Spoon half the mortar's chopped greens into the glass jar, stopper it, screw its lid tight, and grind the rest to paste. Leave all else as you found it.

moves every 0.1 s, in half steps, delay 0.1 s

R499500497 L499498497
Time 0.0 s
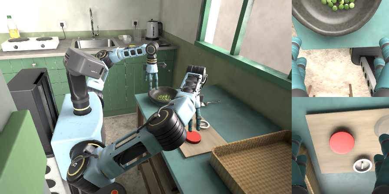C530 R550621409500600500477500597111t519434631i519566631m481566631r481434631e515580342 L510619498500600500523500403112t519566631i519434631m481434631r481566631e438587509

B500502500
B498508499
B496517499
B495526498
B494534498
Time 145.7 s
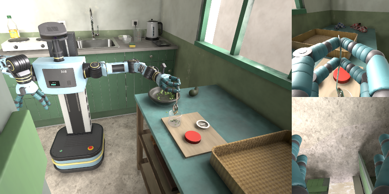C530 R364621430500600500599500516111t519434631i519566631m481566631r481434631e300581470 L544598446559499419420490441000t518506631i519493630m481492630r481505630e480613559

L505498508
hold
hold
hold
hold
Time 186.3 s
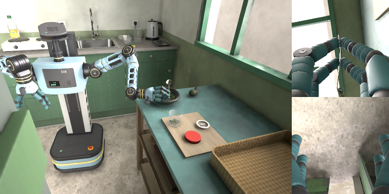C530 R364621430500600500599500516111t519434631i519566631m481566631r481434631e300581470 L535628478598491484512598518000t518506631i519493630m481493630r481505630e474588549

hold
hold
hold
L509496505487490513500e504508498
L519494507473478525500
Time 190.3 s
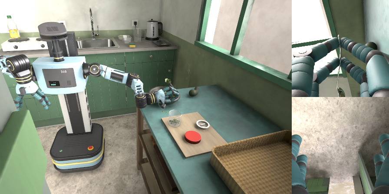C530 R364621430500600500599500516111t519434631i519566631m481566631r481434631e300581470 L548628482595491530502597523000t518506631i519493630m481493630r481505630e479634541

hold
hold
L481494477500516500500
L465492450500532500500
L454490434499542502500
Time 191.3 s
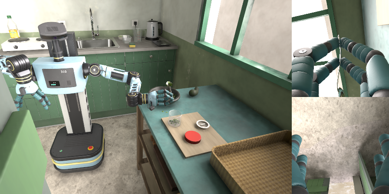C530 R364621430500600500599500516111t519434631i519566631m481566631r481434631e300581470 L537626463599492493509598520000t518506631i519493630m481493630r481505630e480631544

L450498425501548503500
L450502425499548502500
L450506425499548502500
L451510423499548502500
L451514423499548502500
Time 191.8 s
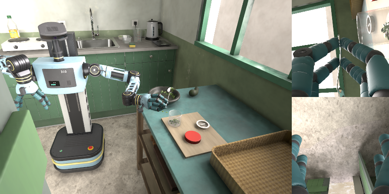C530 R364621430500600500599500516111t519434631i519566631m481566631r481434631e300581470 L526627446591494460513598516000t518506631i519493630m481493630r481505630e480631544

L451518423499548502500
L450520425499548502500
L452518426499548502500
L456512431498546503500e497510489
L462504439495542509500e497508489
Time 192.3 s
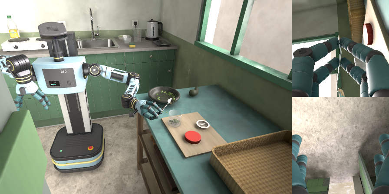C530 R364621430500600500599500516111t519434631i519566631m481566631r481434631e300581470 L515631427571495430516598509000t518506631i519493630m481493630r481505630e479635542

L476484462486530519500e500500493
L492464486476516535500e502490497
L503446502471508543500e503486502
L508440510469504547500e504484505
L510438513468504548500
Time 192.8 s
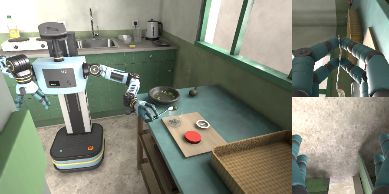C530 R364621430500600500599500516111t519434631i519566631m481566631r481434631e300581470 L513626422562498421496600494000t518506631i519493630m481493630r481505630e479633542

L510438513468502548500
L510438513468502548500
L510438513468502548500t501485492i500526484r500473482
L512440515468502548500
L517442518468502548500
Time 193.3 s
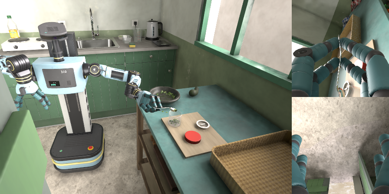C530 R364621430500600500599500516111t519434631i519566631m481566631r481434631e300581470 L516612425561502420458585469000t519506631i519493630m481493630r481505630e480629543

L528450527466502547500
L537458535464502546500
L544460539466500545500e503478525
L546462540466500545500e499504516
L549464542463500545500e496526510
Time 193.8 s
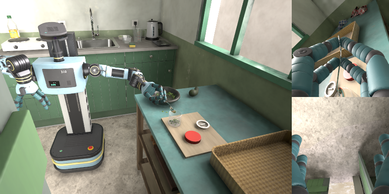C530 R364621430500600500599500516111t519434631i519566631m481566631r481434631e300581470 L523604430559502419434559453000t519506631i519493630m481493630r481505630e481626547

L553470547462498547500
L559478553460498550500
L566484557459498552500
L569490559457500555500
L566494557459500552500
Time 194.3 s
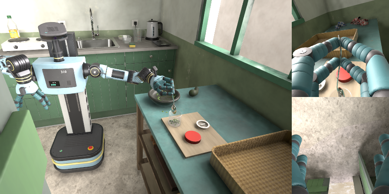C530 R364621430500600500599500516111t519434631i519566631m481566631r481434631e300581470 L536599440558501419420515442000t519506631i519493630m481493630r481505630e479635548

L546496540471498536500
L522496521484498518500
L506496509
hold
hold
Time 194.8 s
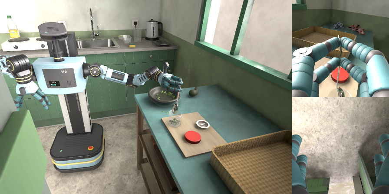C530 R364621430500600500599500516111t519434631i519566631m481566631r481434631e300581470 L544598446559500419419489442000t519506631i519493630m481493630r481505630e478638547

hold
hold
L473468486514500481500
L455446474531498465500
L456454494545494464500
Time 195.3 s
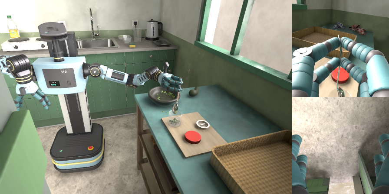C530 R364621430500600500599500516111t519434631i519566631m481566631r481434631e300581470 L542596445559500419419496441000t519506631i519493630m481493630r481505630e479634547

L472488527554488477500
L489522559558482489500
L501542575560478497500
L507552584562476498500
L508554587563476501500
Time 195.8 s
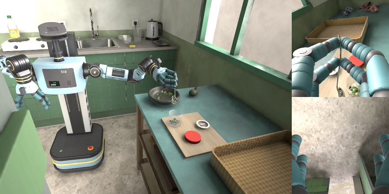C530 R364621430500600500599500516111t519434631i519566631m481566631r481434631e300581470 L538597453568522430427531439000t519506631i519493630m481493630r481505630e480631550

L508556587563476501500
L508556587563474501500
L508556587564474499500e501490510
L509558585561474500500e501490514
L504566573557478500500
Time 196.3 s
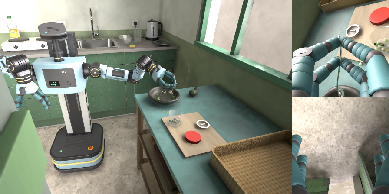C530 R364621430500600500599500516111t519434631i519566631m481566631r481434631e300581470 L541610472578547459438558448000t519506631i519493630m481493630r481505630e480631552

L499576558547480501500
L493584534531486500500
L492584514
L497568505507498500500
L505546510t499485492m501526483
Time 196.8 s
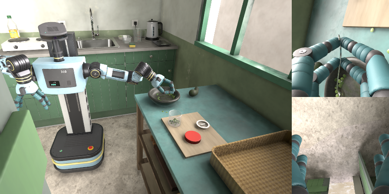C530 R364621430500600500599500516111t519434631i519566631m481566631r481434631e300581470 L541627481582554481443571458000t519506631i519493630m481493630r481505630e478638554

L517528518506500499500
L525516525505500496500
L524508522506500494500
L519506519506500494500
L516504517506500494500
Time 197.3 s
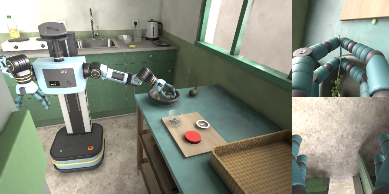C530 R364621430500600500599500516111t519434631i519566631m481566631r481434631e300581470 L545633484583553483445574461000t518506631i519493630m481493630r481505630e476642556

L512504515507500493500
L503504507512500484500
L496506500519500477500
L488504493528500470500e503486511
L485498491530500467500e506478509
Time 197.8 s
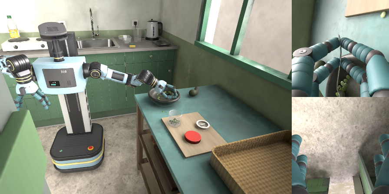C530 R364621430500600500599500516111t519434631i519566631m481566631r481434631e300581470 L547634486589544488455584470000t518506631i519493630m481493630r481505630e476642558

L481490486534500464500
L475482483535500463500
L473476479536500461500
L473474479537500459500
L477480481536500461500
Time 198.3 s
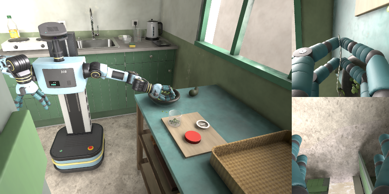C530 R364621430500600500599500516111t519434631i519566631m481566631r481434631e300581470 L543631482597522496478597491000t518506631i519493630m481493630r481505630e478636558

L481484486536500461500
L484490488536500461500
L486492489535500463500
L488494493525500475500
L492498498513500487500
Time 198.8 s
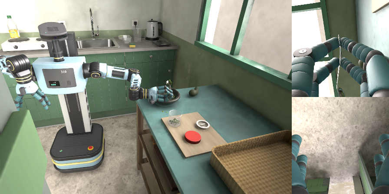C530 R364621430500600500599500516111t519434631i519566631m481566631r481434631e300581470 L539628479600494499506598518000t518506631i519493630m481493630r481505630e479630556

hold
hold
hold
hold
hold
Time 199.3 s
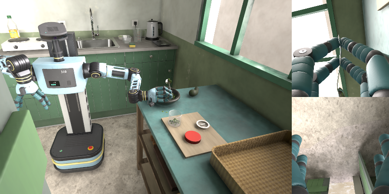C530 R364621430500600500599500516111t519434631i519566631m481566631r481434631e300581470 L539628479600491498509597521000t518506631i519493630m481493630r481505630e479630556

L494496506517500496500
L489494510534500490500
L484494514545500488500e495510520
L484494514546500486500
L488494512534500490500
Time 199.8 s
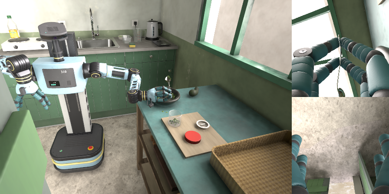C530 R364621430500600500599500516111t519434631i519566631m481566631r481434631e300581470 L537627480599487496514591539000t518506631i519493630m481493630r481505630e479632559

hold
hold
hold
L497498501
hold
hold
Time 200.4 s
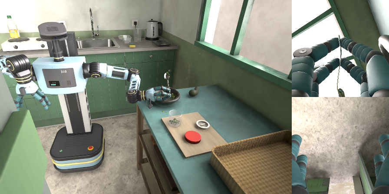C530 R364621430500600500599500516111t519434631i519566631m481566631r481434631e300581470 L537627481599484494517586549000t518506631i519493630m481493630r481505630e478633560

L484494469496514502500
L471492437493528507500
L459490414489538510500
L457488406488542512500
L457490406487544513500
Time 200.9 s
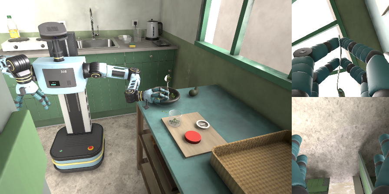C530 R364621430500600500599500516111t519434631i519566631m481566631r481434631e300581470 L530626465596489474521590539000t518506631i519493630m481493630r481505630e479629557

L458494404487544513500
L458500404489544514500
L456504403489544514500
L457510406489544514500
L457514406488544512500e502442454
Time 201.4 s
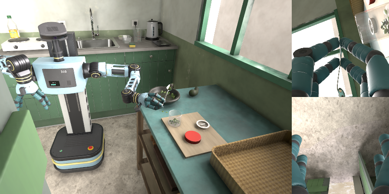C530 R364621430500600500599500516111t519434631i519566631m481566631r481434631e300581470 L522627444584493447522595524000t518506631i519493630m481493630r481505630e481618549

L459520407488542512500e498444447
L458524404490542513500
L459524407489544514500
L462518413488542516500
L475498442482532526500
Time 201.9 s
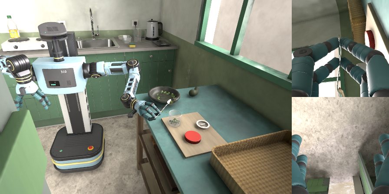C530 R364621430500600500599500516111t519434631i519566631m481566631r481434631e300581470 L514631425568494427519598510000t518506631i519493630m481493630r481505630e480608538

L489472472475518536500
L502452497470510545500
L509440508468506548500
L512438512468504548500
L510438513468502548500
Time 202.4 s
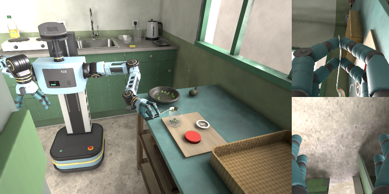C530 R364621430500600500599500516111t519434631i519566631m481566631r481434631e300581470 L514622422562498421484598486000t518506631i519493630m481493630r481505630e480609541

L509438512467502550500
L509438512467502550500
L510436513467502550500
L514438516468502548500
L526446526466502547500
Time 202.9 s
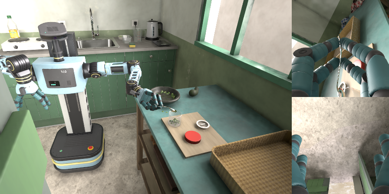C530 R364621430500600500599500516111t519434631i519566631m481566631r481434631e300581470 L517610425561502420453581466000t518506631i519493630m481493630r481505630e481611545

L537454535464502546500
L545460542463500545500
L548462544463500545500
L551462543462500547500
L554466545462500547500
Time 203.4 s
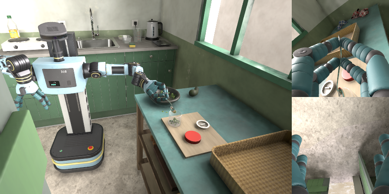C530 R364621430500600500599500516111t519434631i519566631m481566631r481434631e300581470 L527602432559502419429548449000t518506631i519493630m481493630r481505630e481618551

L558474550460500550500
L564484556456498553500
L569490559455498554500
L566492557458500554500
L547494543470500538500
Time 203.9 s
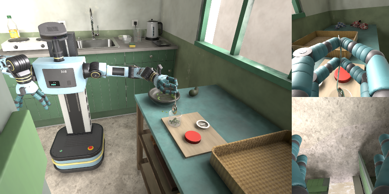C530 R364621430500600500599500516111t519434631i519566631m481566631r481434631e300581470 L541599443559500419419500441000t518506631i519493630m481493630r481505630e480625554

L523496524
hold
hold
hold
hold
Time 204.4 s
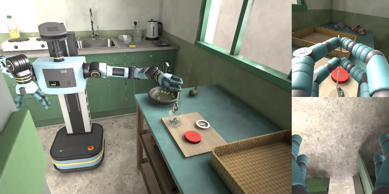C530 R364621430500600500599500516111t519434631i519566631m481566631r481434631e300581470 L544598446559499419420489441000t518506631i519493630m481493630r481505630e480627555

hold
L485478491508500491500
L470460479517500480500
L460446473522500471500
L458448472522500471500
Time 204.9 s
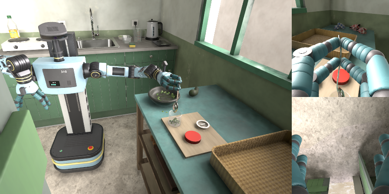C530 R364621430500600500599500516111t519434631i519566631m481566631r481434631e300581470 L540594443559500419419501441000t518506631i519493630m481493630r481505630e481622553

L471462482515500479500
hold
L494490499502500497500
L496496502t500484492r501474483
hold
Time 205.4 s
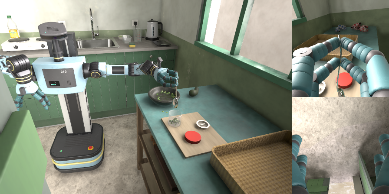C530 R364621430500600500599500516111t519434631i519566631m481566631r481434631e300581470 L537589441559500419420512441000t518506631i519493630m481493630r481505630e481618552

hold
R496496502 L497494501
R497484501e503486499 L497482501e500480500
R497466501e503468499 L496466502e500462500
R499450502e504454500 L496446502e500448500
R498436503e506448501 L498434503e500440496
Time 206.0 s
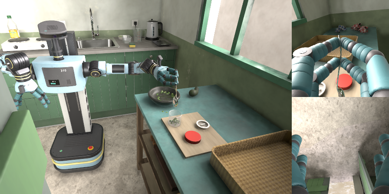C530 R364616430500600500599500516111t519434631i519566631m481566631r481434631e300576470 L537584441559500419420512441000t519506631i519493630m481493630r481505630e481614552

R498436503e506448501 L498434503e500440496
R497442501e504448500 L498440503e499444497
R497448501e503450499 L497446501e501446498
R497448501e503450499 L497446501e501444498
R498448503e503450499 L496446502e500444500
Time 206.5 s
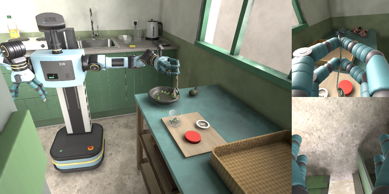C530 R364604430500600500599500516111t519434631i519566631m481566631r481434631e300565470 L537572440559500419420512441000t519506631i519493630m481493630r481505630e481602551

R498452503e501450498 L498452503e500448500
R498464503e499456497 L498462503e499456502
hold
hold
hold
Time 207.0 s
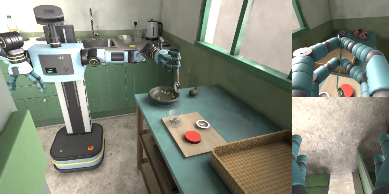C530 R364597430500600500599500516111t519434631i519566631m481566631r481434631e300557470 L537565441559500419420512441000t519506631i519493630m481493630r481505630e481594552

hold
hold
hold
B502500501
B506501502
B511502504
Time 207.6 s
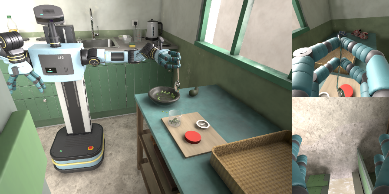C530 R365597429500600500599500516111t519434631i519566631m481566631r481434631e300557469 L538565440560500420420512441000t519506631i519493630m481493630r481505630e481594551

B516503506
B521504508
B525505510
B530506513
B535506514
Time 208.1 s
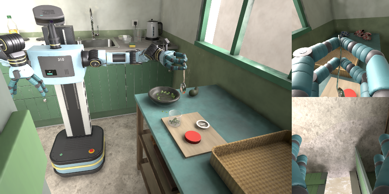C530 R373597418500600500598500519111t519434631i519566631m481566631r481434631e308557455 L546565435562500422422512438000t519506631i519493630m481493630r481505630e486594544

B539507515
B542508517
B546509519
B549509520
B552510521
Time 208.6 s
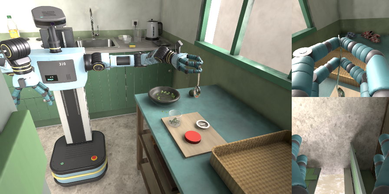C530 R391597397500600500597500526111t519434631i519566631m481566631r481434631e323557430 L562565425567500426427512433000t519506631i519493630m481493630r481505630e495594530

B555511522
B557511523
B558511524
B559512524
B561512524
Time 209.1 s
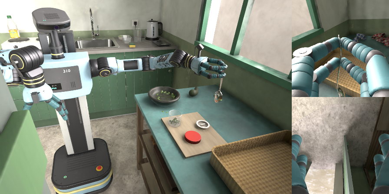C530 R417597371500600500594500534111t519434631i519566631m481566631r481434631e346557398 L584565415574500432433512427000t519506631i519493630m481493630r481505630e508594513

B561512524
B561512525
B561512525
B560512524
B558512523
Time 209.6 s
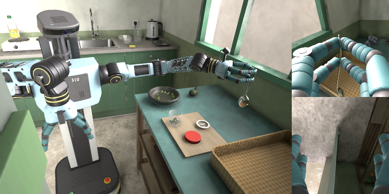C530 R447597346500600500590500543111t519434631i519566631m481566631r481434631e374557366 L609565405580500440440512421000t519506631i519493630m481493630r481505630e524594496

B557511523
B555510522
B552510521
B549510520
B546509519
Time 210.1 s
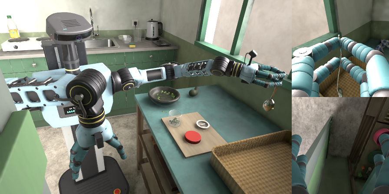C530 R475597326500600500586500551111t519434631i519566631m481566631r481434631e400557340 L632565399584500447447512416000t519506631i519493630m481493630r481505630e539594482

B543508517
B539507516
B535506514
B530506512
B526505510
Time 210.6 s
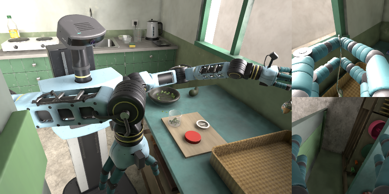C530 R495597314500600500583500556111t519434631i519566631m481566631r481434631e420557323 L648565396587500452452512413000t519506631i519493630m481493630r481505630e550594474

B521504509
B516503507
B511502504
B506501502
hold
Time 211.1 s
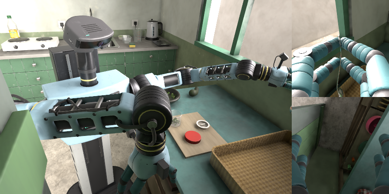C530 R503597310500600500582500557111t519434631i519566631m481566631r481434631e428557317 L654565395589500453454512412000t519506631i519493630m481493630r481505630e555594470

hold
hold
hold
hold
hold
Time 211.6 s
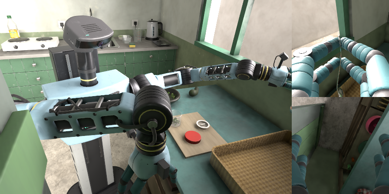C530 R503597310500600500582500557111t519434631i519566631m481566631r481434631e428557317 L654565395589500454454512412000t519506631i519493630m481493630r481505630e555594470

hold
L489516538507490516500
L478538574513480532500
L471554600518472544500
L469560608519470549500
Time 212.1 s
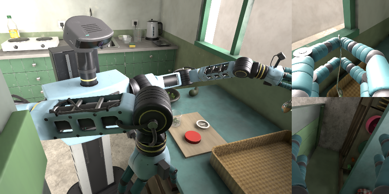C530 R503597310500600500582500557111t519434631i519566631m481566631r481434631e428557317 L652571405591515462460511409000t519506631i519493630m481493630r481505630e553599473

L471562609519470549500
L471562609518470551500
L471562609520470552500
L471562609521468550500
L471562609521468550500
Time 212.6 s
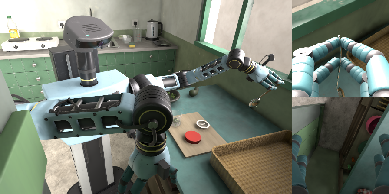C530 R503597310500600500582500557111t519434631i519566631m481566631r481434631e428557317 L645587431583554488478513403000t519506631i519493630m481493630r481505630e552603474

L472562610521468550500
L472562610520468552500
L472562610520468552500
L472562610521468553500
L472562610522468551500
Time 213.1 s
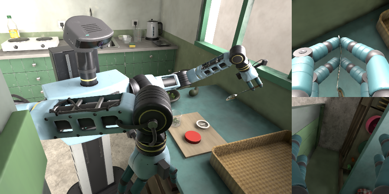C530 R503597310500600500582500557111t519434631i519566631m481566631r481434631e428557317 L640600452561579511492520402000t519506631i519493630m481493630r481505630e552602474

L474564611522468551500t499484491i501526483m501526484r501474484
L474564611521468550500
L474564611521468550500
L472566610521468550500
L474570604521468550500
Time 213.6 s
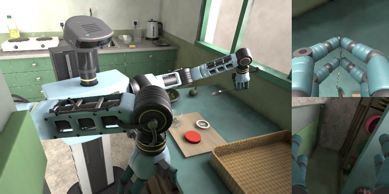C530 R503597310500600500582500557111t519434631i519566631m481566631r481434631e428557317 L634616478519592535504535406000t518506631i519493630m481493630r481506631e554596472

L476574593521470546500
L481576573516478531500
L486580550509488515500
L489592529
L492600514
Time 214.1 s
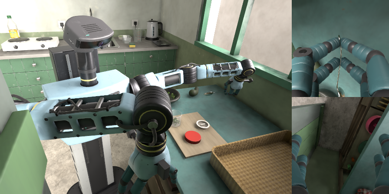C530 R503597310500600500582500557111t519434631i519566631m481566631r481434631e428557317 L631633490497590544507544410000t518506631i519493630m481493630r481506631e556591467

L494596506
L496582502
L496558500
L496538500
L496518500
